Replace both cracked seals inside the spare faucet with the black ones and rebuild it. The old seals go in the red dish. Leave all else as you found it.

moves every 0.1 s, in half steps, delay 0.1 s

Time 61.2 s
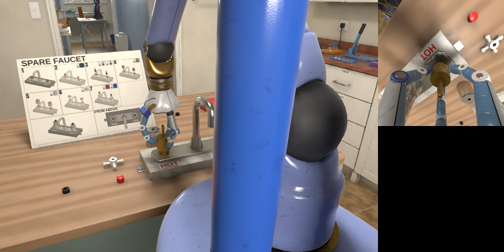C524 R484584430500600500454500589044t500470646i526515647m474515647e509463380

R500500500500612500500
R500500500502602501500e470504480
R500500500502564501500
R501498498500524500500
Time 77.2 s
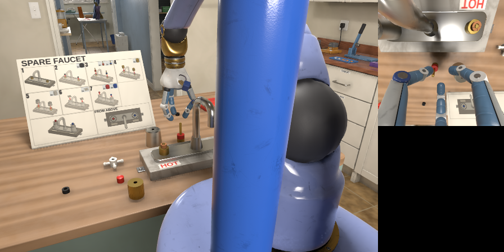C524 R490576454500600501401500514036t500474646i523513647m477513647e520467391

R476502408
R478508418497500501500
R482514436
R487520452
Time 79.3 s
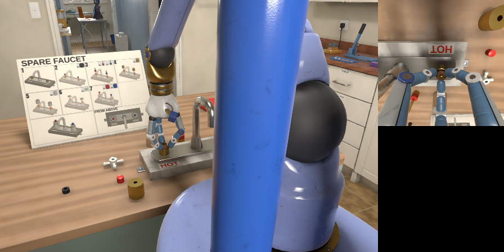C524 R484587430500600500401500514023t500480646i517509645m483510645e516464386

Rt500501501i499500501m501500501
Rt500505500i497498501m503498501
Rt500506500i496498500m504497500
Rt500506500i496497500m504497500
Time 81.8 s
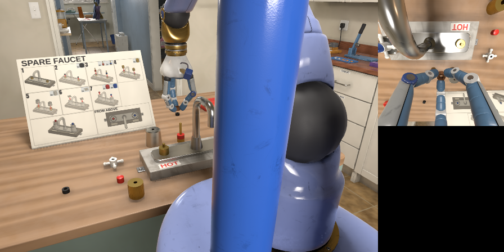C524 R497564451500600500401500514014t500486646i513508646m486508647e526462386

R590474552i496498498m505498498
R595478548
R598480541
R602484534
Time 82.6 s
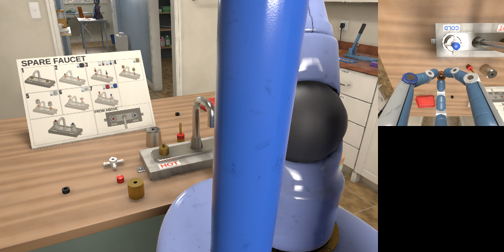C524 R539558464499600500401499514014t500486646i514507646m487508647e542463390

R554510475
R535510473
R517508482499500497500
hold
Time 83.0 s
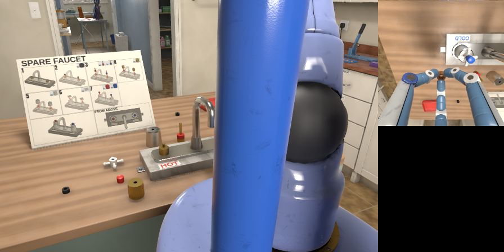C524 R547561459500600500401500514014t500486646i514507646m487508647e545461387

hold
hold
hold
B499497501
B496493504
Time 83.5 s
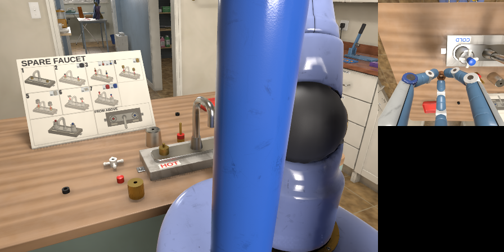C524 R547561459500600500401500514014t500486646i514507646m487508647e545461387

B493488507
B491484509
Rt500502499i495499498m504497498 B488479512
B485475514
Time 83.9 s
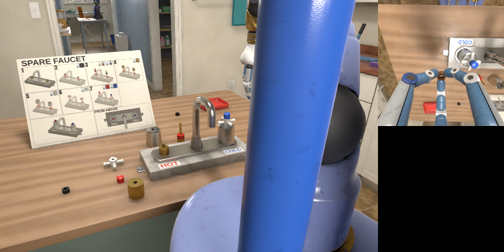C524 R551561458500600500401500512014t500486646i514508646m487508647e551461385

B483471516
B482467518
B480464520
B478461522
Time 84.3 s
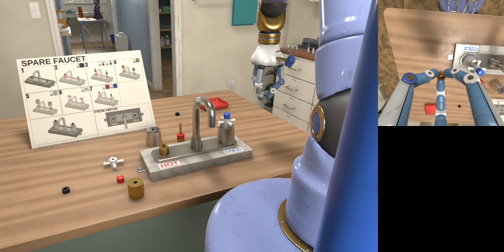C524 R560561456500600500400500506014t500485646i513508646m486507647e563461383

B477459523
B476457524
B475456524
B475456524
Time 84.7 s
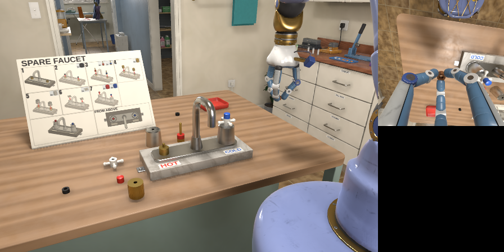C524 R571561454500600500400500499014t500485646i513508646m486507647e580461381

B476456524
B476457524
B476458524
B477460523
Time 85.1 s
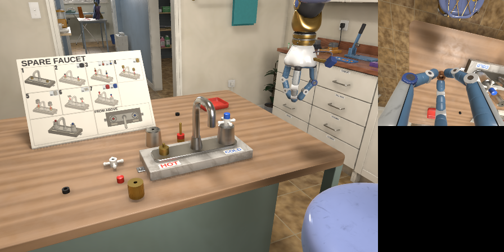C524 R583561452500600500400500492014t500485646i513508646m486507647e596461381

B479462521
Ri496497498m505498498 B481465519
B482468517
B484472515
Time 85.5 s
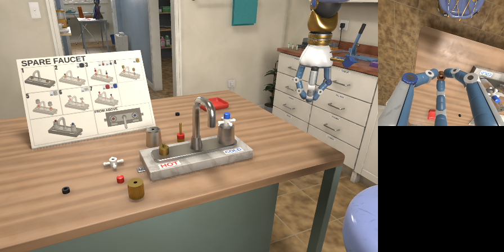C524 R591561452500600500401500487014t500485646i513508646m486507647e607461381

B486476513
B489481511
B492486509
B495491506
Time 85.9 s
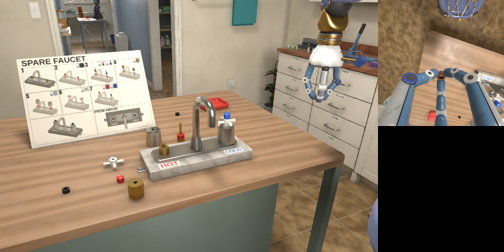C524 R598561451500600500401500483014t500485646i514507646m487508646e618461382

B497495503
B498497501
B498497503
B498494507
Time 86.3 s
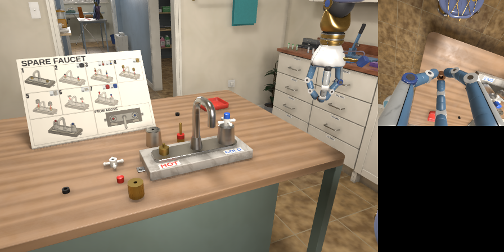C524 R599561451500600500402500482014t500485646i514507646m487508646e619461382

B497490511
B495487515
B494484518
B493481522
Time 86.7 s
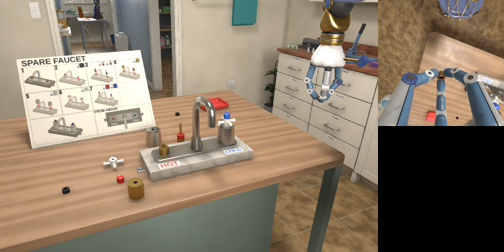C524 R599561451500600500402500478014t500485646i514507646m487508646e622461383

B492478525
B490475528
B489472532
B489470535
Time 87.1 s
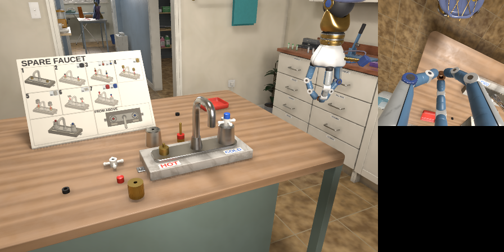C524 R599561451500600500405500470014t500485646i514507646m487508646e628461385

Ri495499498m504497498 B488467537
B487464540
B486462543
B486460545
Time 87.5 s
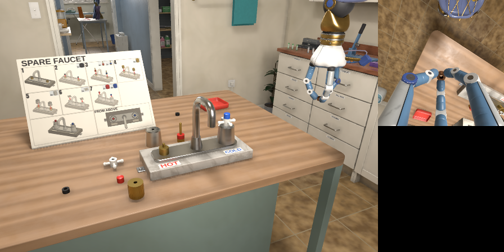C524 R599561451500600500409500459014t500485646i513508646m486507646e636461389

B485458547
B484456549
B484455551
B484454552
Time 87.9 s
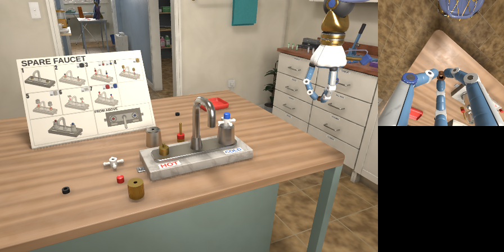C524 R599561451500600500416500446014t500485646i513508646m486507646e644461395

B483452553
B482451554
B483450555
B483450556
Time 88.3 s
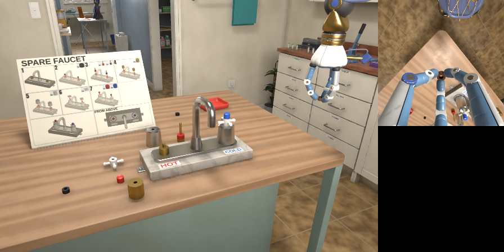C524 R600561451500600500425500433014t500485646i513508646m486507646e653461403

B482449557
B482449557
B483449557
B483450556
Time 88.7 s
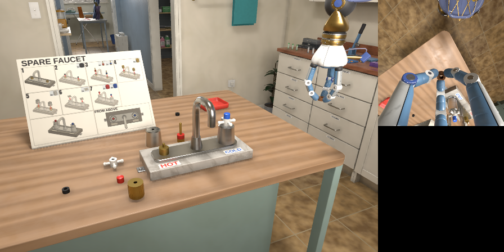C524 R600561451500600500438500422014t500485646i513508646m486507646e661461412

R498500499 B483450555
B483451555
B483452554
Ri496497498 B483453552
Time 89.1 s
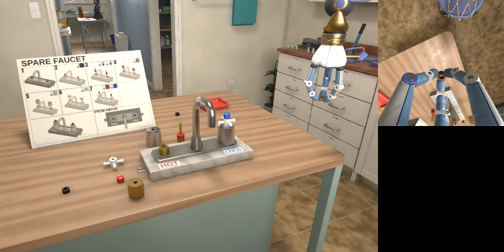C524 R600561451500600500452500413014t500485646i513508646m486507646e667461423

B484455551
B484456549
B485458547
B486460545
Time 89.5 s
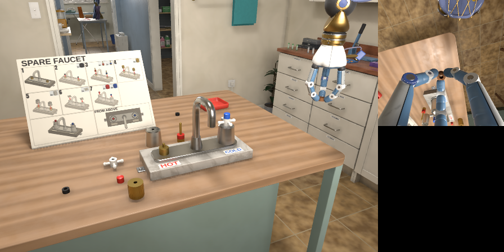C524 R600561451500600500465500406014t500485646i514507646m486507646e670462433

B486462543
B487464541
B488466538
B488469535
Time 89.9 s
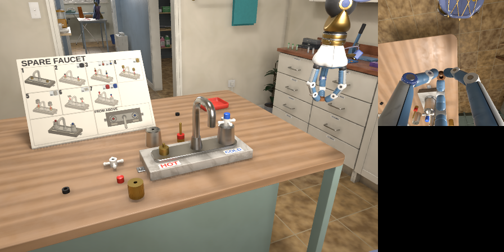C524 R600561451500600500477500403014t500485646i514507646m486507646e672461442

B489471532
B491474529
B492477526
B492481522
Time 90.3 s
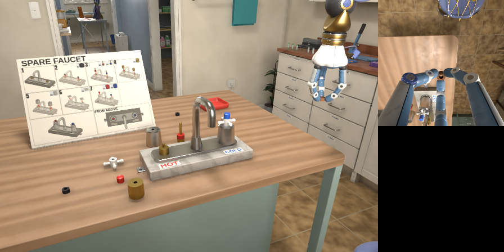C524 R600561451500600500485500401014t500485646i514507646m486507646e673461448

B493484519
B495486515
B496489512
B497493508
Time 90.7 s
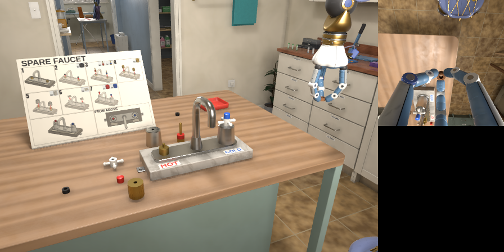C524 R600561451500600500490500400014t500485646i514507646m486507646e673461452

B498496505
B500497502
B502494500
B504486499
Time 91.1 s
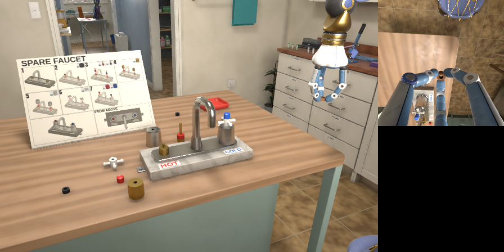C524 R600561452500600500491500400014t500485646i514507646m486507646e672461453

B505478499
B507470499
B509463499
B512457500
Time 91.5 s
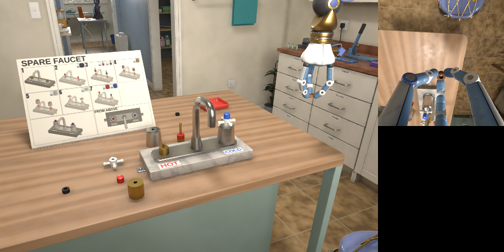C524 R592560462500600500491500400014t500485646i514507646m486507646e665461464

B513451500
Ri495499498 B514445499
B515440499
B516436499
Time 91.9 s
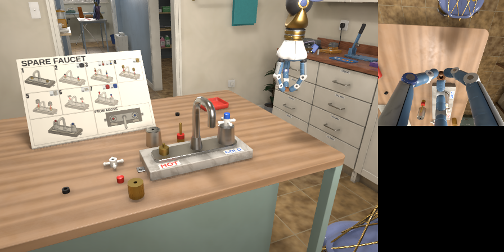C524 R578561481500600500490500400014t500485646i513507646m486507646e650461482

B516434499
B517433499
B517432499
B517432499
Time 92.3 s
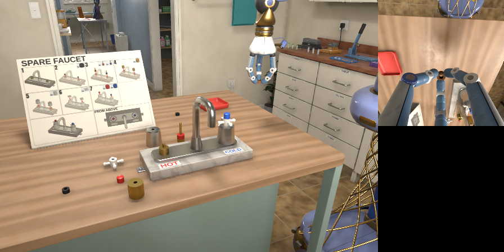C524 R560561505500600500490500400014t500485646i513508646m486507646e633461506

B517433499
B516435499
B515439499
B515443499
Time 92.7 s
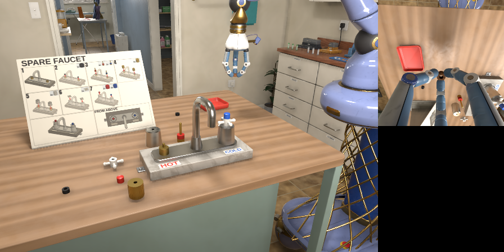C524 R545561526500600500490500401014t500485646i513508646m486507646e620461524

B514448499
B512453500
B510460500
B508467499
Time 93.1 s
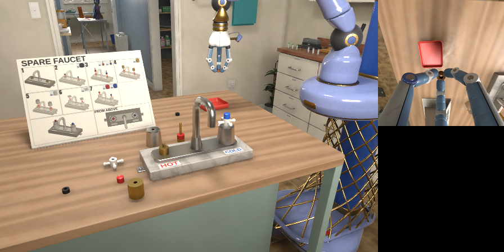C524 R530561546500600500490500401014t500485646i513508646m486507646e603462546

B506475499
B504483500
Ri496497498m505498498 B502491500
hold
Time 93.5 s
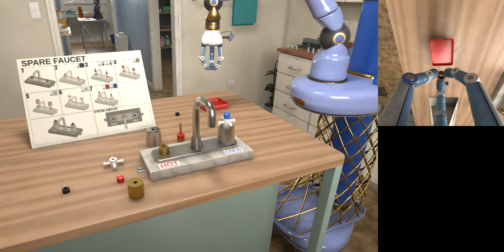C524 R526561552500600500490500401014t500485646i513508646m486507646e598462553

hold
hold
hold
R509510500
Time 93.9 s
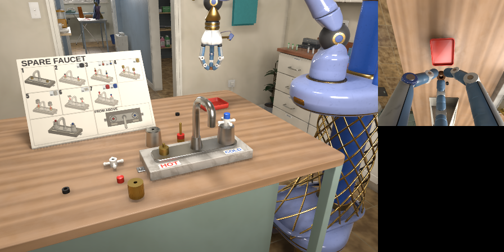C524 R526561552500600500490500401014t500485646i514507646m487508646e598461553

R516524500
R516540500
R516554500
R513560498
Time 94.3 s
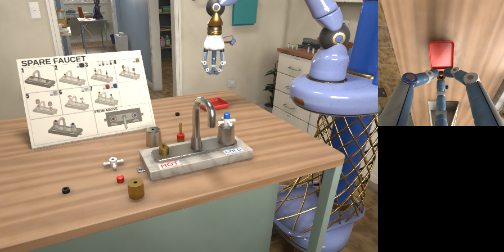C524 R529569552500600500490500401014t500485646i514507646m487508646e597462553

R510560498
R504552500
R504542502t500503499i494499498m504497498
R502526501499500502500
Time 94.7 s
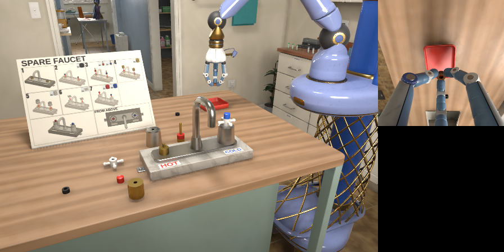C524 R531580552501600500490500401014t500485646i514507646m487508646e593466553

R500514500
R500506500
hold
hold
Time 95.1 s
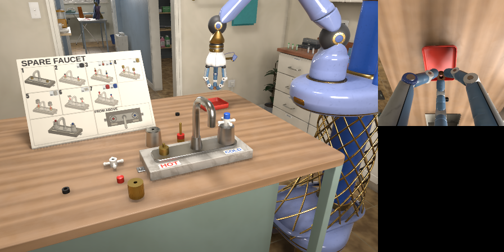C524 R531582552500600500489500401014t500485647i513508646m486507646e592466553

hold
hold
R500514500
R501532503
R500550504i496497498
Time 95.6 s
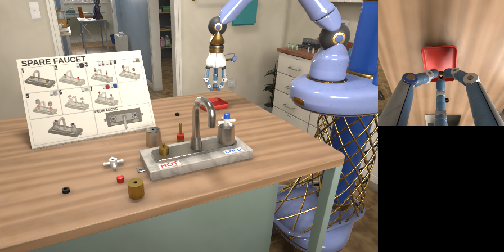C524 R531585552500600500489500401014t500485647i513508646m486507646e591468554

R501558507
R501556507
R500548504
R501534503
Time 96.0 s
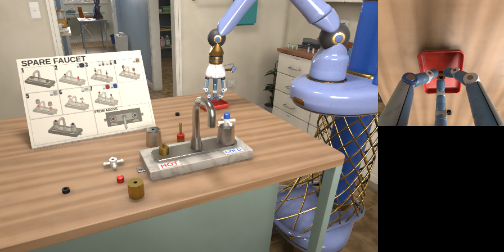C524 R531597554500600500489500401014t500485647i514507646m487507646e585474555

R502522501
R500510500
hold
R500500500
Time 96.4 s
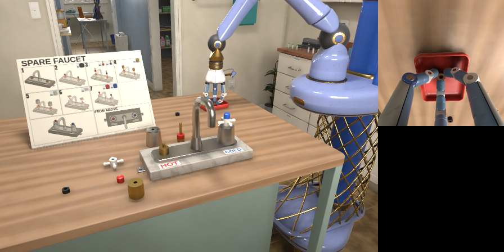C524 R531600554500600500489500401014t500485647i514507646m487507646e583475555

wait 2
R500502500
R500504500
R500506500
R500506500
